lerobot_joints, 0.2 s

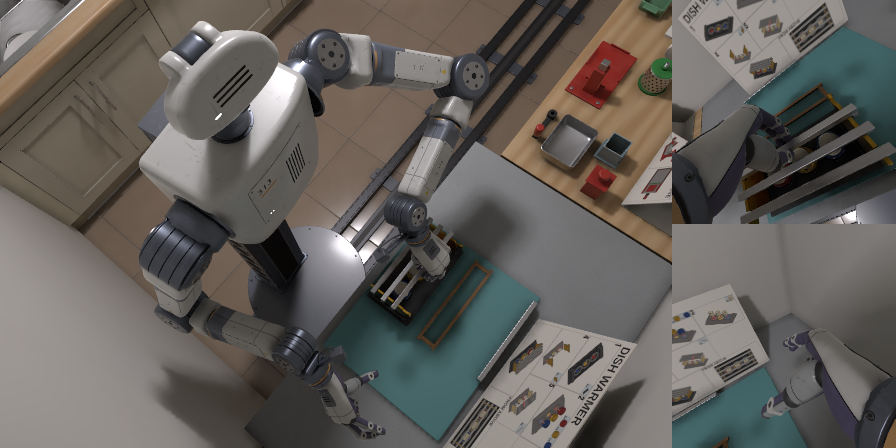R joints -16 13 -2 132 -7 -63 83, 472 -245 206, 57 42 -70, 58 -82 -2, 96, tips 15 -11 123, 23 104 125, 7 105 125, -10 40 66, -22 39 60. L joints 52 40 -94 120 19 -73 85, 406 83 109, -12 -4 -99, -98 13 12, 7, tips 15 -36 124, 23 -58 125, 6 -57 125, -10 -43 56, -22 -42 51. Torso joints 896. Base. Camera 510 -263 1421, -25 24 -94, 84 54 -9
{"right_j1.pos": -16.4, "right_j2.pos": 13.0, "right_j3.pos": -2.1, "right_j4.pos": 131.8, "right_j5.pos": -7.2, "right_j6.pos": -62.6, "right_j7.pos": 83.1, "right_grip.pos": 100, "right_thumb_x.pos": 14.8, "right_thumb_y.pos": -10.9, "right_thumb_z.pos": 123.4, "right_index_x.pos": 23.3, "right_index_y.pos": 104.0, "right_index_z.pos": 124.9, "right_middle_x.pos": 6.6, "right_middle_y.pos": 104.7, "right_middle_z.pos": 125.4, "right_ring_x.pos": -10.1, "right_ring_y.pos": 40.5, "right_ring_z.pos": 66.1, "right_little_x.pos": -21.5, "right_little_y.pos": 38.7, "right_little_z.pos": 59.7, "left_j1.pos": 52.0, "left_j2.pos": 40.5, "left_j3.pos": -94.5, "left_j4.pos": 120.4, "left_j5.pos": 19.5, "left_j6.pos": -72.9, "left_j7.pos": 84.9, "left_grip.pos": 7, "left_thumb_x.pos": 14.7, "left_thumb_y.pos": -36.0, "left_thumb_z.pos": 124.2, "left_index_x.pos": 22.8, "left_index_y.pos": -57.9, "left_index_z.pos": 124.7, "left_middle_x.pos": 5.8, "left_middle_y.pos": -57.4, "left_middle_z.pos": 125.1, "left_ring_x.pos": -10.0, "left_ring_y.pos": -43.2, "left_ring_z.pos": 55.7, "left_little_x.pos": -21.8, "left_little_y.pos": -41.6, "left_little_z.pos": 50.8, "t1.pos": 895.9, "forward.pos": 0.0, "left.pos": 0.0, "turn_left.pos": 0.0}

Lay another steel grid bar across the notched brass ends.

{"right_j1.pos": -16.2, "right_j2.pos": 13.1, "right_j3.pos": -2.1, "right_j4.pos": 131.8, "right_j5.pos": -7.1, "right_j6.pos": -62.8, "right_j7.pos": 83.0, "right_grip.pos": 100, "right_thumb_x.pos": 14.8, "right_thumb_y.pos": -11.1, "right_thumb_z.pos": 123.9, "right_index_x.pos": 23.3, "right_index_y.pos": 104.1, "right_index_z.pos": 125.2, "right_middle_x.pos": 6.6, "right_middle_y.pos": 104.9, "right_middle_z.pos": 125.4, "right_ring_x.pos": -10.1, "right_ring_y.pos": 40.6, "right_ring_z.pos": 66.2, "right_little_x.pos": -21.3, "right_little_y.pos": 38.6, "right_little_z.pos": 59.7, "left_j1.pos": 49.6, "left_j2.pos": 41.3, "left_j3.pos": -96.2, "left_j4.pos": 122.1, "left_j5.pos": 8.9, "left_j6.pos": -73.1, "left_j7.pos": 88.7, "left_grip.pos": 0, "left_thumb_x.pos": 16.2, "left_thumb_y.pos": -58.1, "left_thumb_z.pos": 115.2, "left_index_x.pos": 21.5, "left_index_y.pos": -48.8, "left_index_z.pos": 121.3, "left_middle_x.pos": 5.6, "left_middle_y.pos": -47.6, "left_middle_z.pos": 119.8, "left_ring_x.pos": -10.1, "left_ring_y.pos": -43.5, "left_ring_z.pos": 55.5, "left_little_x.pos": -21.4, "left_little_y.pos": -41.6, "left_little_z.pos": 50.7, "t1.pos": 895.0, "forward.pos": 0.0, "left.pos": 0.2, "turn_left.pos": 0.0}
